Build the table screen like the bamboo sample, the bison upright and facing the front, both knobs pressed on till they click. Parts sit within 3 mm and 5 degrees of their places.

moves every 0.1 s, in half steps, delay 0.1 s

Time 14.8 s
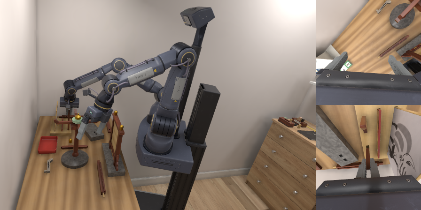C523 R389682574489594532406500467009e459587579 L454630442475596488545522587110e533536474

R538452539496478501500
R553456553498472501500
R563474563500470500500
R563502563502470499500
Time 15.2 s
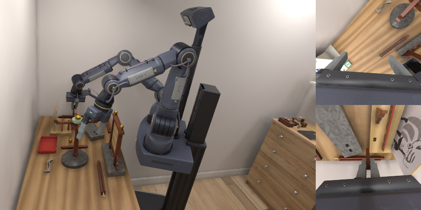C523 R396674582483594528411498454009e466574588 L454630442475596488545522587110e533536474

R553526553502476499500
R536540538503484498500
R524542525503490498500
R512532509
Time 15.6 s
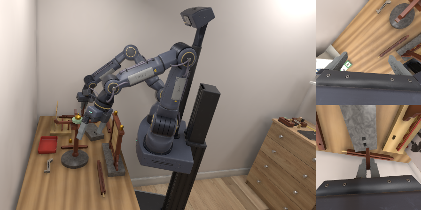C523 R406677593479594526421499439009e472568596 L454630442475596488545522587110e533536474

R505518504
hold
hold
hold
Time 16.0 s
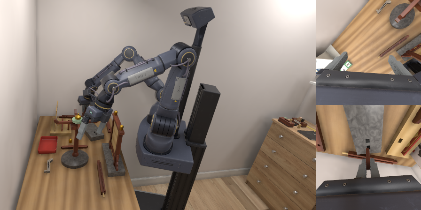C523 R408682594479594527422501437009e471570595 L454630442475596488545522587110e533536474

R502500499
hold
R502502496500498503500
R504504495
R505506496
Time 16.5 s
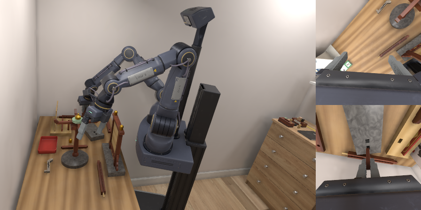C523 R408683594479594526422500437009e470570595 L454630442475596488545522587110e533536474

R503506498
R503504500
R503504500
R503506500
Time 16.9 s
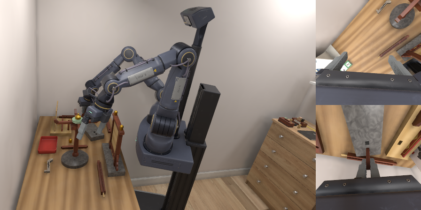C523 R408684593478594526423500437009e470570594 L454630442475596488545522587110e533536474

R503508500
R503508500
R503510500
R503510500
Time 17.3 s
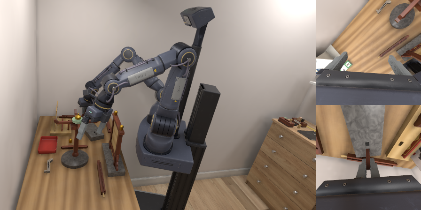C523 R408686593478594526423500437009e469571594 L454630442475596488545522587110e533536474

R502510499
R502508499
R502506499
hold
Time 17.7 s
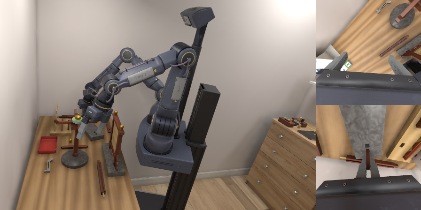C523 R408688593478594526423500437009e468572593 L454630442475596488545522587110e533536474

hold
R503504500
L500498503
L498494504501502502500
L495492506502502503500e506500488
L492490509504504505500e509502483
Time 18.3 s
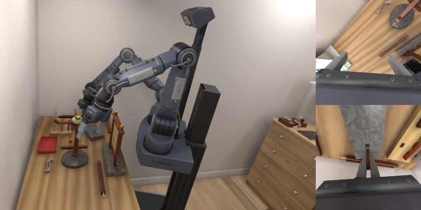C523 R408688593478594526423500437009e468572593 L454629442474596489545522586110e534536473

L488488514504504505500e510502480
L485484517505506506500e510504477
L485482519505508506500e511502474
L483484523508508507500e510504470
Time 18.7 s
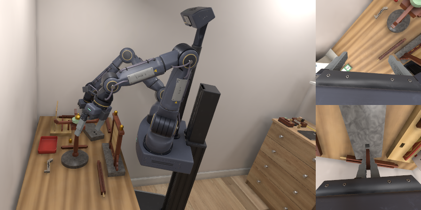C523 R408688593478594526423500437009e468572593 L450627445470595493547521586110e536537469

L479484526508508507500e506506465
L478484530508510507500e504508462
L477484533509512506500e501508462
L475484537509512506500e497508460
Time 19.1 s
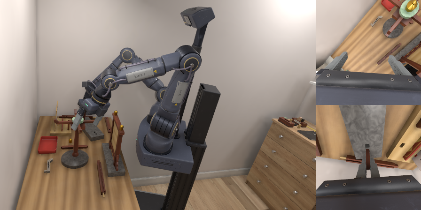C523 R408688593478594526423500437009e468572593 L446624450466594499551519584110e537538464

L475486539511512504500e491510459
L474488545511514504500e484510459
L474492548510516503500e478512461
L473494551508516501500
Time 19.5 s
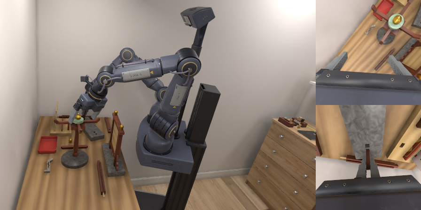C523 R408688593478594526423500437009e468572593 L441621458464593509558515580110e536540456

L474498555507516500500
L475498559504516499500
L479500564504518499500e458508482
L480502566503518498500e455506494
